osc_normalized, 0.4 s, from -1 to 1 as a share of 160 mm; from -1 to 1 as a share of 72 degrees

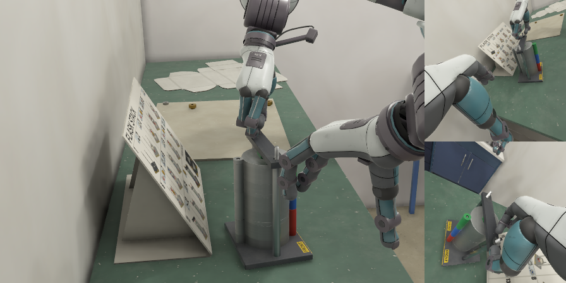R 619 85 218, 9 -2 -100, 34 94 1, 16, tips 24 32 134, 26 83 136, 9 54 89. L 551 501 262, 3 -23 -97, -66 73 -19, 119, tips 22 14 152, 30 -130 154, 6 -130 154. Base. Camera 734 1163 620, -3 -93 -36, -100 4 -4

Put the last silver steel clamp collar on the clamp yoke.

[-0.001, -0.006, 0.037, 0.000, 0.000, 0.000, 0.74, 0.000, 0.006, -0.005, 0.000, 0.000, 0.000, 0.000, -0.005, 0.008, 0.000, 0.000, 0.000, 0.000, 0.000, 0.000, -1.00, 0.000, 0.000, 0.000, 0.000, 0.000, 0.000, 0.000, 0.000, 0.000, 0.000, 0.000, 0.000]
